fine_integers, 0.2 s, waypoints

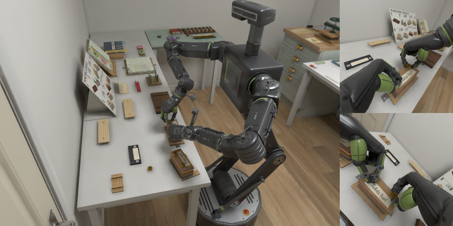R 402 -45 81, 0 1 -100, 96 28 0, 14, tips 12 29 124, 24 56 125, 6 59 125, -10 40 60, -21 40 55. L 379 40 78, -28 -64 -71, -91 41 -2, 0, tips 17 -42 124, 24 -51 125, 6 -45 119, -10 -41 61, -22 -40 55. Base. Camera 636 999 927, -18 -78 -60, -98 21 1
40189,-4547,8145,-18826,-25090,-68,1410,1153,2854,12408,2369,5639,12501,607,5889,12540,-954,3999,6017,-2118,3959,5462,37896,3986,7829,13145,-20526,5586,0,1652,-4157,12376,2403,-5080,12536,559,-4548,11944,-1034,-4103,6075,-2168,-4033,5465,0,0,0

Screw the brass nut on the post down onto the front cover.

40425,-4586,8148,-22668,-21713,-1,8,1893,4666,11952,2188,4893,12267,551,4924,12115,-955,4057,5757,-2018,4059,5322,37606,4435,6363,13281,-20480,5428,0,1646,-4552,12226,2309,-4786,12484,600,-5030,12454,-968,-4047,6137,-2128,-4030,5446,-21,-5,-1
